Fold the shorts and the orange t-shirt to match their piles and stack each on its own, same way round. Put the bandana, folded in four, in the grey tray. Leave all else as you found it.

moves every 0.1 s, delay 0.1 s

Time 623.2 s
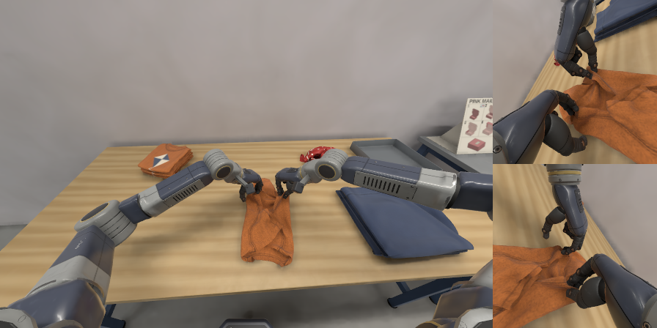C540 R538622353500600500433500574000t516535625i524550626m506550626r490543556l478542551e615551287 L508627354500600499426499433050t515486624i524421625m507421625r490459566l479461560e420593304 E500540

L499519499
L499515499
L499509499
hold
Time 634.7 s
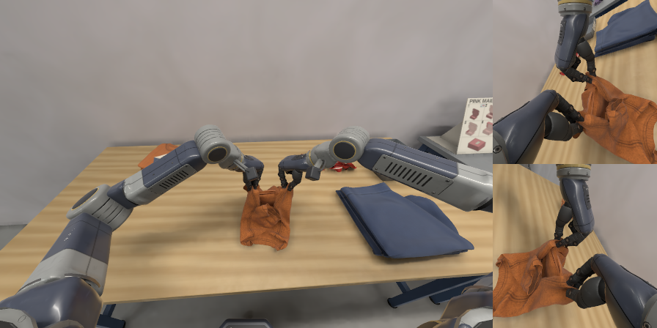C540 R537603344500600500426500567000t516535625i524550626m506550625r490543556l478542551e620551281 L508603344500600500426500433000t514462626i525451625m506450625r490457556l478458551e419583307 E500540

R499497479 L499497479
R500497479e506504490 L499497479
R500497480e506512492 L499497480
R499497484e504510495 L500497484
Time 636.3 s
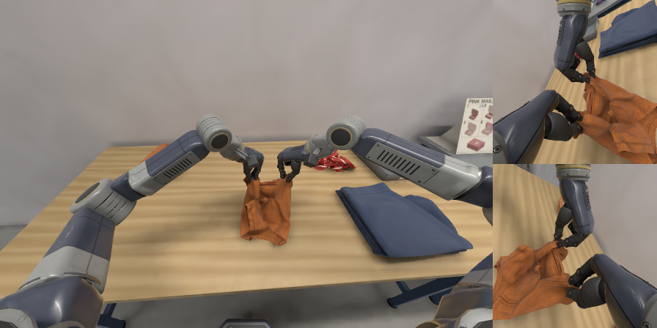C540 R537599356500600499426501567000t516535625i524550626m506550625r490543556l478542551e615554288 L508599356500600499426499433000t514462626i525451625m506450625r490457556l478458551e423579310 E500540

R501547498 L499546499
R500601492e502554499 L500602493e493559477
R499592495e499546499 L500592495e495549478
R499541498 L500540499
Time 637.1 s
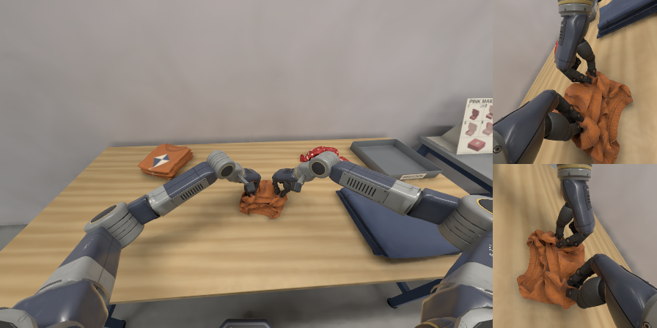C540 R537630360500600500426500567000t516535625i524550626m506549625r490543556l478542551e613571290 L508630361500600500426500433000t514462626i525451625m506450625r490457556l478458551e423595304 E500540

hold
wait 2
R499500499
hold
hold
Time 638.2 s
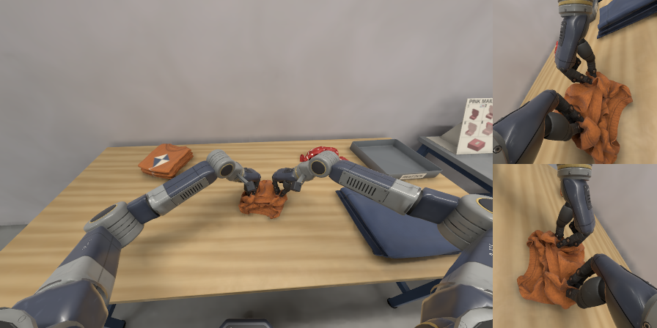C540 R537629361500600500426500567000t516535625i524550626m506549625r490543556l478542551e613571291 L508629361500600500426500433000t514462626i525451625m506450625r490457556l478458551e423595304 E500540

R499478502 L500478502
R499477503 L500477503
R500476504e497486505 L499477504
R500476505 L499477504e502485507
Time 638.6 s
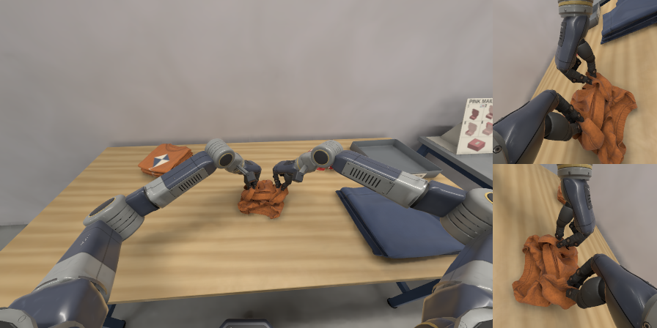C540 R537620362500600500426500567000t516535625i524550626m506549625r490543556l478542551e613567291 L508620362500600500426500433000t514462626i525451625m506450625r490457556l478458551e424591306 E500540

R499476506 L499475505e503482507
R499475507 L500474507e505483507
R499477508 L500477509e506486507
R500483511 L499483511
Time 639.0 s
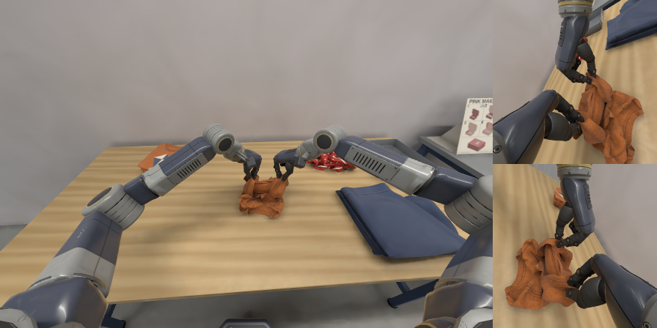C540 R537610365500600500426500567000t516535625i524550626m506549625r490543556l478542551e612561293 L508609365500600500426500433000t514462626i525451625m506450625r490457556l478458551e425584309 E500540

R499492511 L499492511
R499502512 L500503512
R500511513 L500511513
R500518514 L499518513
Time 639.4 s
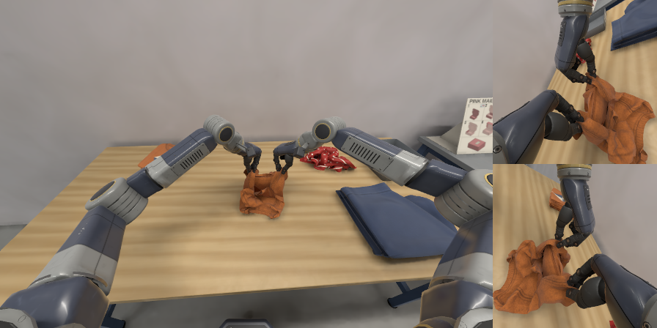C540 R537608371500600499426500567000t516535625i524550626m506549625r490543556l478542551e609560296 L508608371500600500426500433000t514462626i525451625m506450625r490457556l478458551e428581311 E500540

R500522514 L499521514
R499522513 L499522514
R499521512 L500521513
R499519512 L500519512
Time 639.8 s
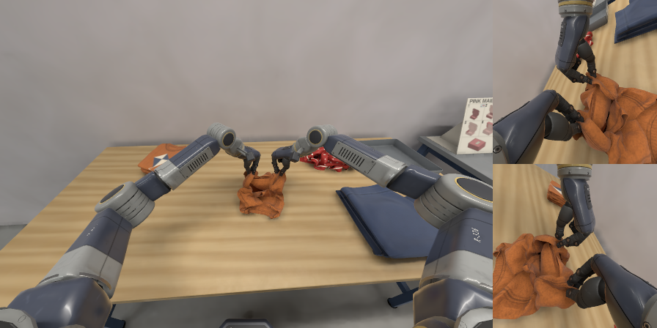C540 R537617377500600499426500567000t516535625i524550626m506549625r490543556l478542551e605566299 L508617377500600499426500433000t514462626i525451625m506450625r490457556l478458551e431584311 E500540

R500518512e489509508 L499518512
R500518512 L499518511
R499518511 L499518511
R499514508 L500514509e508501501
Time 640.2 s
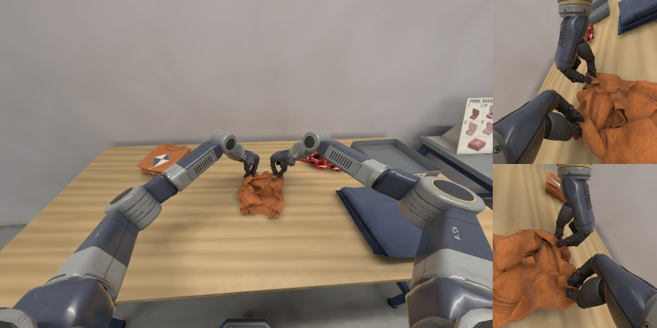C540 R537626383500600499426500567000t516535625i524550626m506549625r490543556l478542551e601570302 L508625383500600499426500433000t514462626i525451625m506450625r490457556l478458551e434587311 E500540

R500510505 L500510505e505499501
R500505502 L499505502
hold
hold
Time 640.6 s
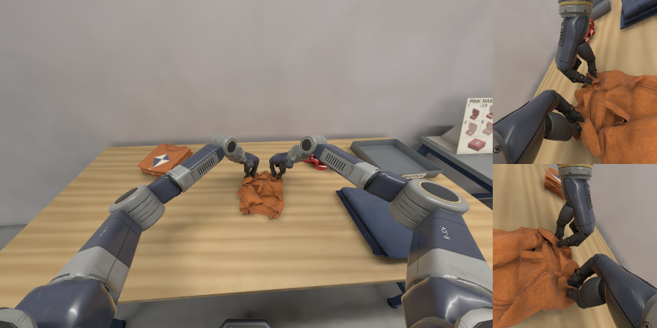C540 R537630385500600499426500567000t516535625i524550626m506549625r490543556l478542551e598574304 L508630385500600500426500433000t514462626i525451625m506450625r490457556l478458551e436587311 E500540

hold
R500499499
hold
R500498499
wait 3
R500500499t504539480i494482491m498484489 L500500499t506459478i493517491m498516490l500500501
R500502499t501519492i499501499m500500496r500498503l500500502 L500501499t503481491i498499499m500500496r500502503l500500503
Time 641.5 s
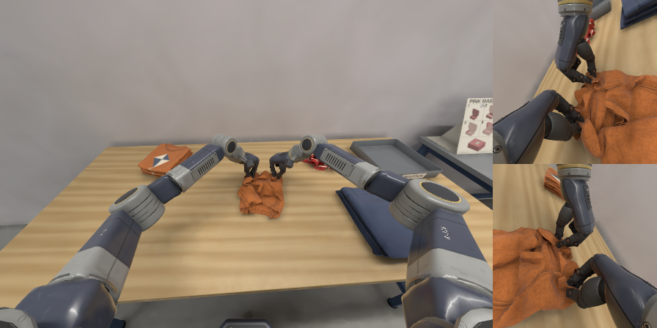C540 R537630385500600500426500567000t516535625i524550626m506549625r490543556l478542551e598574304 L508630385500600500426500433000t514462626i525451625m506450625r490457556l478458551e436587312 E500540

R500502499t499493499i501517500m500518500r500499505l501497505 L499502499t501509499i500482501m500483500r500503506l500501505
R499502499t499483500i501521500m500522500r500498506l501497507 L499503499t500520499i499478500m500478500r500502509l501502504
Rt499479501i499520499m499521501 Lt500524500i499480499m499479501l500501503
Rt499488500i499511499m500510500r500500502l500500504 Lt500513500m500490500
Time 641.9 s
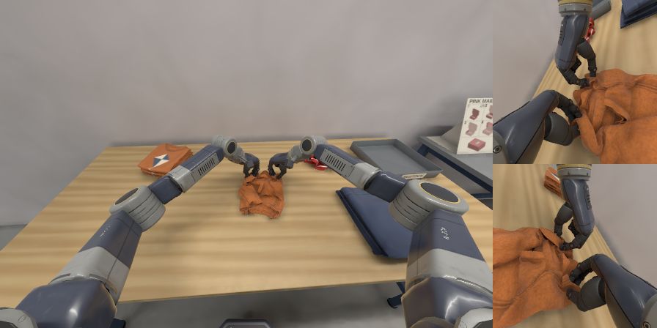C540 R537631385500600500426500567019t516530624i525564626m507565625r490541561l479539556e598574304 L508631386500600500426500433018t515468624i524436626m507435625r490460562l478459555e436588311 E500540

Rt500497500i499504500m500503500r500500502l500500502 Lt500503500i500496500m500498500l500500502
Rm500499500r500500502
Rr500500502
Ri500499500r500500502 Ll501500501
hold
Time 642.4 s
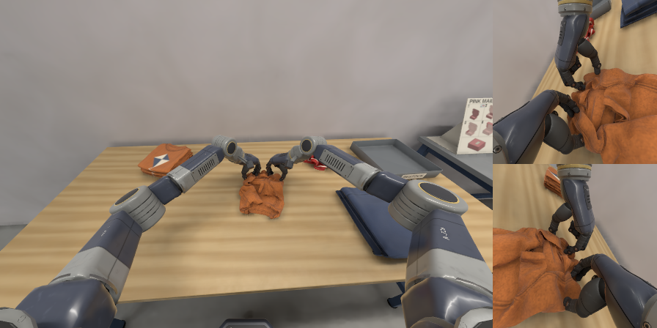C540 R537631385500600500426500567040t515519625i523574625m506574625r490540566l479539560e598574304 L508631386500600500426500433040t515481624i524426625m506426625r490460566l478460558e436588311 E500540

hold
R500491498t500497500i500504500m500504500 L499490498t500504500i500497500m500497500l500501501
R501481498 L498480498500499500500
R502471498500502500500t500497500 L496472497501498500500
R501468496e503482500 L495469496501498500500
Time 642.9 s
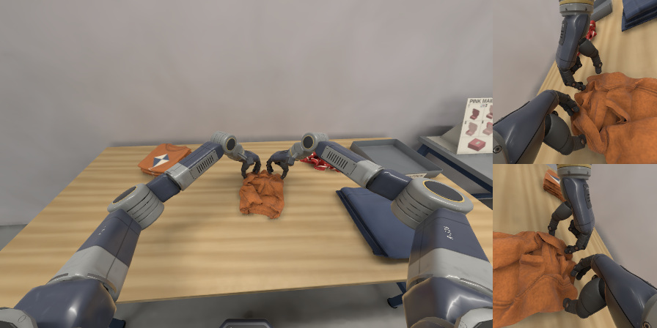C540 R537626385500600500426500567046t515517625i524577625m506578625r490540566l479539560e599573303 L508626385500600500426500432046t515484624i524423625m506423625r490460566l478461559e436586312 E500540

R500475494500503500500e504483499 L494476494500497500500
R499486490500503500500 L494486491499497500500
R498493483500503500500 L494493484500497500500
R498496475500504500500 L494496477500496500500
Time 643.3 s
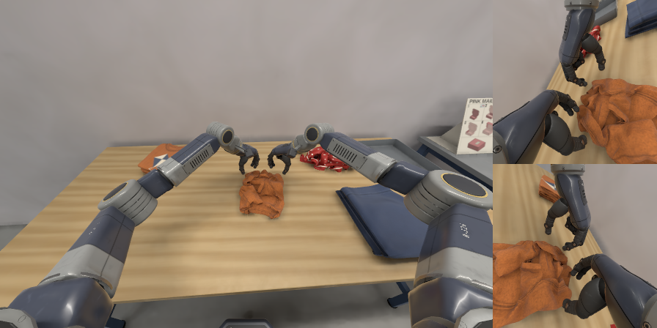C540 R537617382500600500429500570047t515516625i524578625m506578625r490540566l479539560e602566302 L505617382500600500429500429047t515484624i524423625m506423625r490460566l478461559e432583312 E500540

R497498466500504500500 L494498469500496500500e481506492
R496498461500504500500e517489484 L494498466500496500500e480505491
R495498461500504500500e515489485 L495499466499496500500
R495499463500504500500e513489485 L496500467499496500500
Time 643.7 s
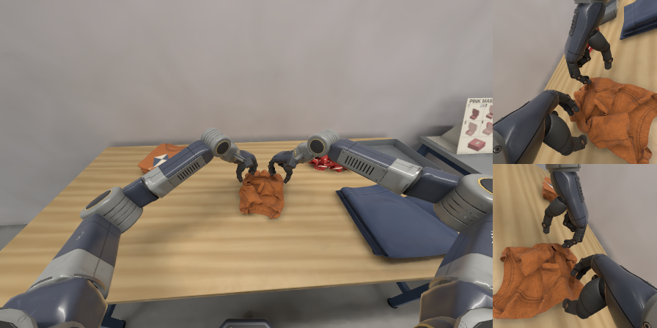C540 R536616368500600500434500575047t515516625i524578625m506578625r490540566l479539560e609562295 L503616370500600501434501425047t515484624i524423625m506423625r490460566l478461559e424586308 E500540

R496502467 L497502470
R497506470499502500500 L498506473500498500500
R496510471499502500500 L499510475500498500500e492508490
R496515472 L499515475
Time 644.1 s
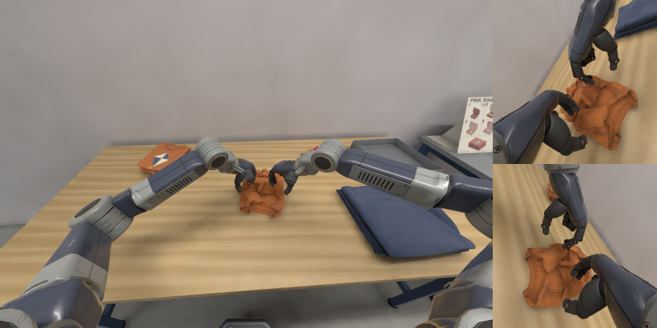C540 R535616354500600500437500577047t515516625i524578625m506578625r490540566l479539560e615558289 L502617357500600501437501422047t515484624i524423625m506423625r490460566l478461559e418589305 E500540

R497514477500501500500 L499514480499499500500
R498510484 L500511486
R499505492 L500505492
R499502497
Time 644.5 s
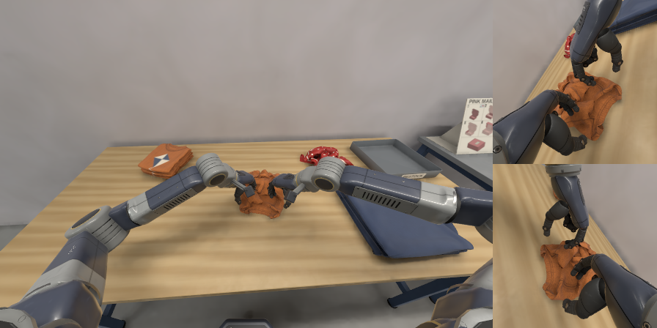C540 R534623346500600500438500578047t515516625i524578625m506578625r490540566l479539560e617560286 L502623350501600500438500421047t515484624i524423625m506423625r490460566l478461559e416594301 E500540

hold
hold
R500502497t500505500i500496500m500496500 L498502496t500495500i500504500m500504500
R501505496i500495500m500495500 L497506492i500505500
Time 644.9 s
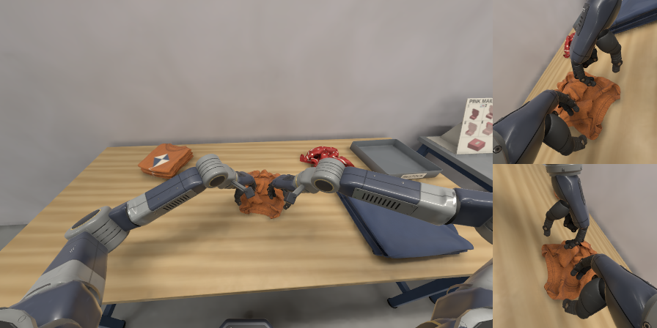C540 R534623345500600500438500578047t515516625i524577625m506578625r490540566l479539560e617560286 L502623349500600500438500421046t515484624i524423625m506423625r490460566l478461559e416595300 E500540

R501510496t500501500i500499500m500498500 L496511490i500502500m500501500
R501514496t501510498i500496499m500496499r500500499l500500499 L496515491t501484497i499507498m500507498r500500498l501500499
R500517497t500501500i500499500m500499500r500499500l501500500 L497517495t501495499i499503499m500503499r501500500l501500500
R500518498t500509498i500495499m500496499r500500499l500500499 L500518497t501487497i499508499m500507499r500500498l500500498e499507494
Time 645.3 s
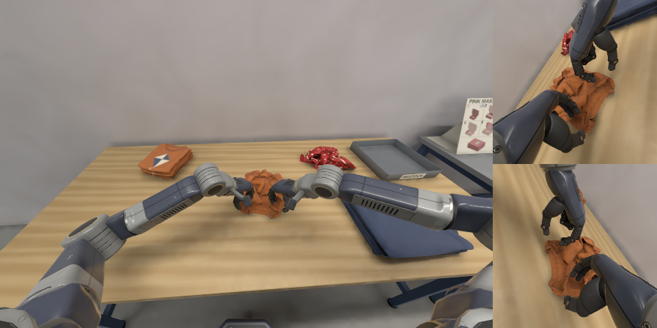C540 R534628344500600500438500578034t516524624i524572625m506573625r490540566l479539559e618563285 L501629346501600500438500421028t515472623i523430624m506429624r490460565l479461559e414598297 E500540

R500516499t499496501i500500501m500500501r500500501l500500501 L500515499t500508501i501497501m500498501r500500501l500500501e499505496
R499511499i500501500 L500511499t499508502i501496501e500504497
R499506499t500495501 L499506499m500496501
R500501499i500501500
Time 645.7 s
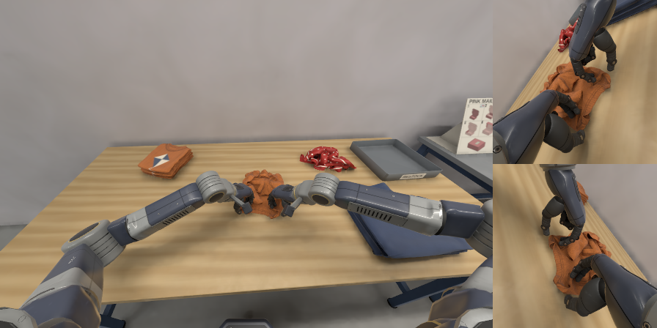C540 R534635344500600500438500578035t515522625i524572625m506572626r490540566l478539560e618567285 L501635346500600500438500421033t515477624i524429625m506429625r490460566l479461559e414601295 E500540

hold
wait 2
R499500499 L500500499
R499501499 L500502499
L500503499
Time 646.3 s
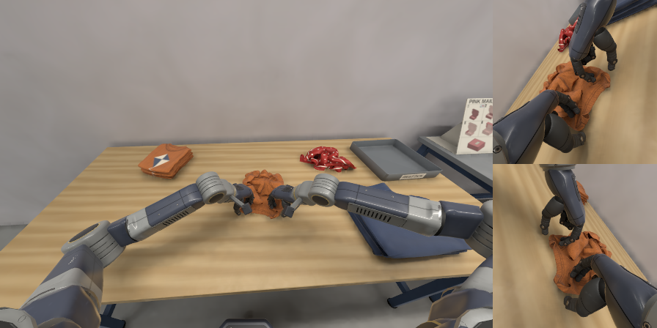C540 R534635344500600500438500578037t515521625i524573625m506572626r490540566l478539560e618568285 L501636346500600500438500421036t515479625i524428625m506428625r490460566l479461560e414601295 E500540

R500501499 L500502499
R500501499 L499502499
R500501499
hold
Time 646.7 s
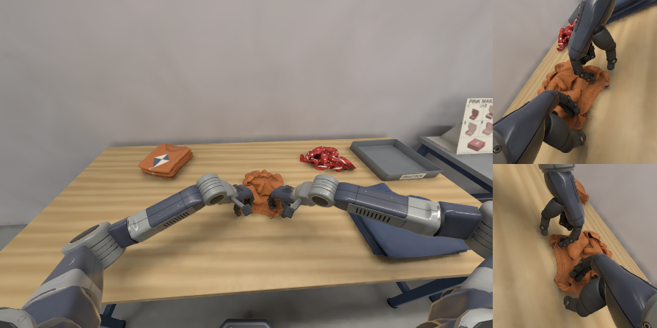C540 R534636344500600500438500578037t515521625i524573625m506572626r490540566l478539560e618568285 L501637346500600500438500421036t515479625i524428625m506428625r490460566l479461560e414602294 E500540

R499501499 L500500499
R499501499 L500501499
R500501499
R500500499 Lm500500501
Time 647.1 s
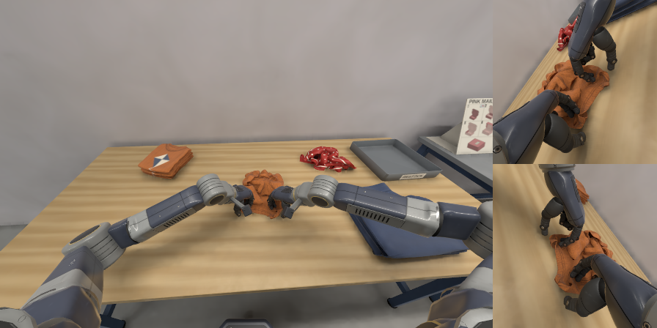C540 R534636344500600500438500578037t515521625i524573625m506572626r490540566l478539560e618569285 L501637346500600500438500421036t515479625i524428625m506428625r490460566l479461560e414602294 E500540

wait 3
L500501499
R500501499
L499501499
L499502499m500499500
R499501499
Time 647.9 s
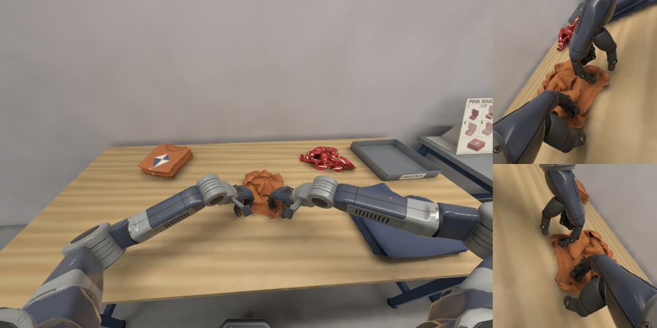C540 R534637344500600500438500578037t515521625i524573625m506572626r490540566l478539560e618569285 L501637346501600500438500421036t515479625i524428625m506428625r490460566l479461560e414602294 E500540

Rm500500499
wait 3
R500501499 Li500499500
hold
R500501499m500500501
R500502499
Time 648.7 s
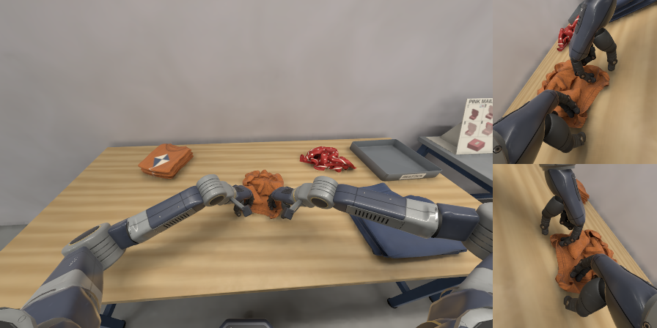C540 R534637344499600500438500578036t515521624i523573625m506572625r490540566l478539560e618570285 L501637346501600500438501421036t515479625i524428625m506427625r490460566l479461560e414603294 E500540

Rm501500501 L500502500
hold
Ri501500500 Li499499501m499499501
L499502499
hold
Rm500501500 Li500499500m500498501
Rt500502500i500498500m499499500 Lt500498500i501503500m500500501
Rt500505500i499495500m499495500 Lt500494500i501506500m501504501
Rt500505500 Li500506500m501505500
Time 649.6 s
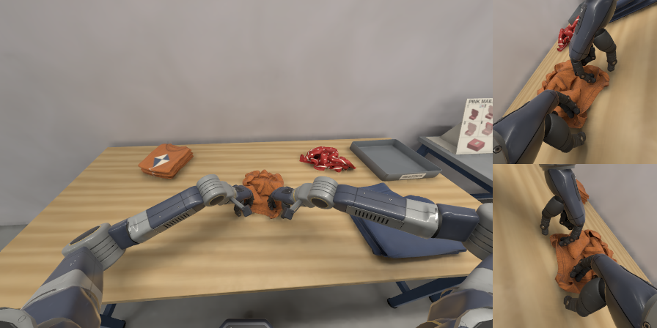C540 R534637344499600500438499578035t515522624i524572625m506572625r490540566l478539560e618570285 L501637346501600500438501422034t515477625i524429626m506428625r490460566l479461560e414603294 E500540

R500502499499501499500t500505500i500495500m500495500 Lt500495500i500507500m500505500
Rt500505500i500495500m500495500 Lt500495500i500507499m500505500
Rt500504500i500495500 Lt500495500i500508499m500505500
Rt500504500i500495500m500496500 Lt500495500i500507499m500505500
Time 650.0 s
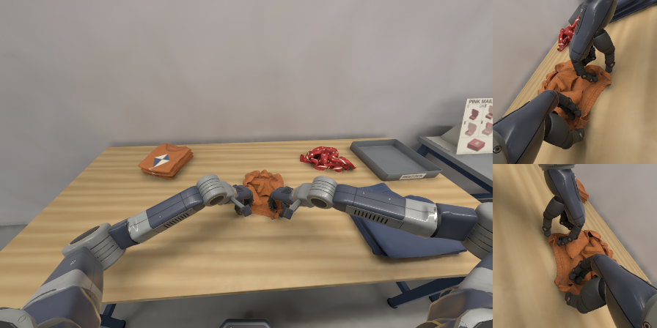C540 R534637344500600500438500579022t515529625i524566625m506566625r490540566l478539560e617570286 L501637346501600500438501421020t515471625i524436626m506435625r490460566l479461560e414603294 E500540

Rt500504500i500495500m500496500 Lt500495500i500506500m500505500
Rt500505500i500494500m500496500 Lt500495500i499506500m500504501
R501501498t500505500i500494500m500495500 Lt500495500i499506500m500504501
Rt500505500i500493499m500495500 Lt500494500i499507499m500505500
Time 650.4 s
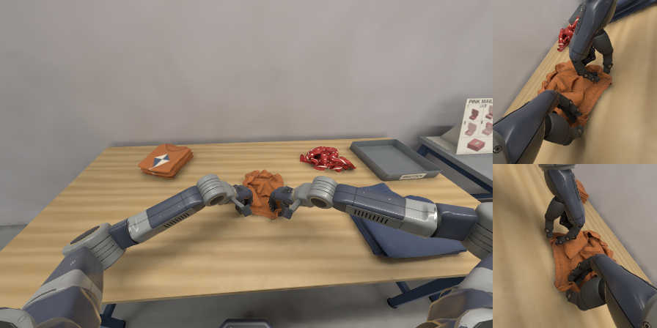C540 R534637344499600500438500579013t515534625i524562626m506562625r490540566l478539560e617570286 L501637346501600500438501421009t515465625i524442626m507439626r490460566l479461560e414603294 E500540

R501502499t500505500i499492499m500495500 Lt500494500i500508499m500506500
Rt500505500i499493499m500495500 L499502498t500493500i500507499m500506500
Rt500506500i499493500m500495500 Lt500492499i499507498m500501499
Rt500507499i500493499m500495499 Lt500491498i499506498
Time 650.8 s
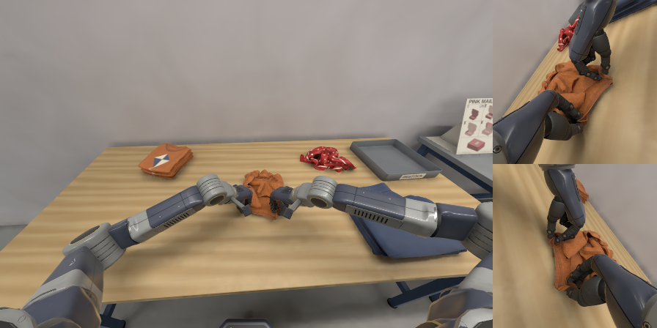C540 R534637344500600500438500579003t515538625i524556626m506556626r490540566l478539560e617570286 L501637346501600500438501421001t515462626i525448626m507444626r490460566l479461560e414603294 E500540

Rt500508499i499497499m500494500 Lt501485494i497508497m499508497r500500499l500500499
Rt500504499m500494500 Lt503470486i495515494m498516494r500500497l500500498
Rt500507498i499494499m500497499 L499502500t506458475i493522489m498521489l501500497
Rt502523491i497485495m499490494r500500498l500500498 Lt507458475i492522489m499519489r500500497
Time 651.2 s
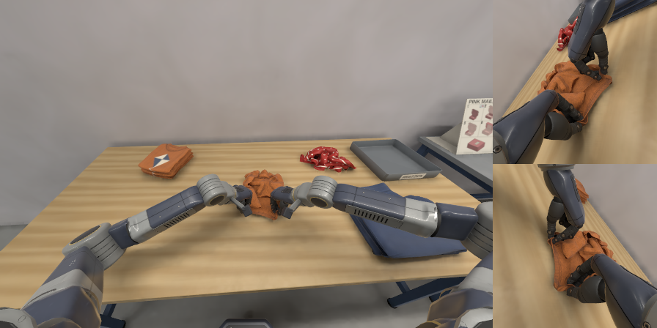C540 R534637344500600500438500579001t515538626i524555627m507553627r490540566l478539560e617570286 L501637346501600500438500421000t514459625i525450626m505447625r490460564l479461558e414603294 E500540

R501502499t504538481i494479491m498484489r500500497l501500497 Lt507458475r500500497l501499497
Rt506545474i492476489m497480487r500500497 Lr500500497
Rr500500497l501501497 Lr500500497l500500498
Rr500500497 Lr500500497l500500498
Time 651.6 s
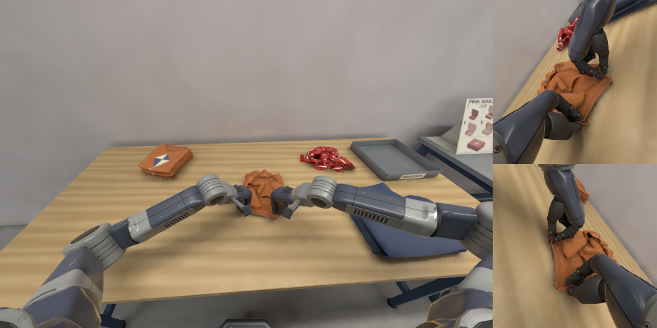C540 R534637344500600500438500579000t515539626i525551626m507553626r490540563l479539557e617570286 L501637346501600500438500421000t514459625i525450626m505447625r490460561l479460555e414603294 E500540

Rt506545474i492478489m497479488r500500497l500500498 Ll500500498
Rr500500497l500500498 Lr500499498l500499498
Rl500500498
R501502499r500501497l500501498 Lr499499499l500499499
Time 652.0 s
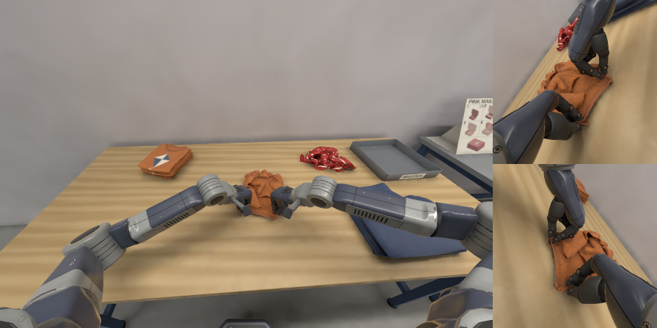C540 R534637344500600500438500579000t515539626i525551626m507553626r490540560l479540554e617570286 L501637346501600500438500421000t514459625i525450626m505447625r490459558l479460552e414603294 E500540

Rl500501498 Lr499499499l500499499
Rl500501498
Rr499501499 L500502500r500499499
Rl500501499 Lr500499499
Rr500501499 L499502499
R501501499r500501499 Lr500499499
Rr500501499
R501502499
hold
Rr500501500
